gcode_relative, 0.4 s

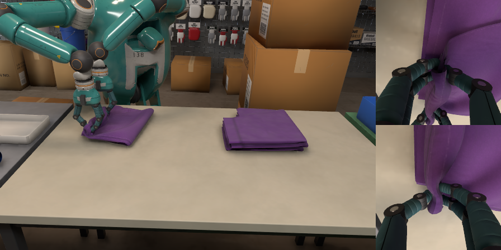R 365 -348 46, 1 0 -100, 58 81 1, 6, tips 0 -16 144, 12 8 146, -12 6 146. L 262 -264 45, 9 -6 -99, 58 81 1, 2, tips 0 13 143, 12 -5 145, -12 -6 146. Base. Camera 1313 -601 533, -72 52 -46, 57 82 3

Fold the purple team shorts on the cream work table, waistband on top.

T1 G91 G1 X-4.8 Y-4.2 Z-4.3 A0.0 B0.0 C0.0 S0.5
T2 G91 G1 X-3.3 Y-2.6 Z-4.1 A0.0 B0.0 C0.0 S0.0
